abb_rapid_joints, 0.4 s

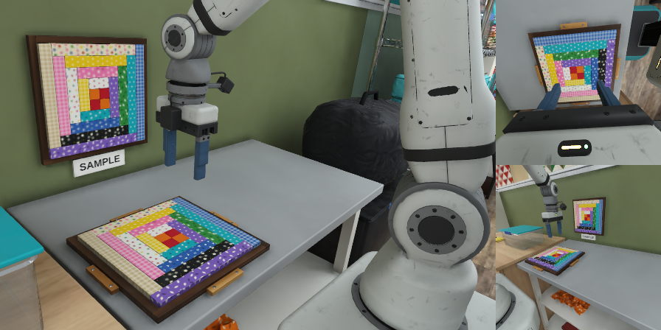R joints -17 10 120 0 50 -78, 458 120 170, 0 0 -100, -100 -7 0, 70. Torso joints 443. Base. Camera -43 513 434, 61 -70 -37, -72 -69 9
MoveAbsJ [-16.7,10.1,119.7,0.4,50.2,-77.5], vmax, fine, tool0;
g_MoveTo 70.0;
Set_torso [443.2];
Set_base [0.0,0.0,0.0];

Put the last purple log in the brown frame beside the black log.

MoveAbsJ [-16.5,10.3,118.8,0.2,50.8,-77.6], vmax, fine, tool0;
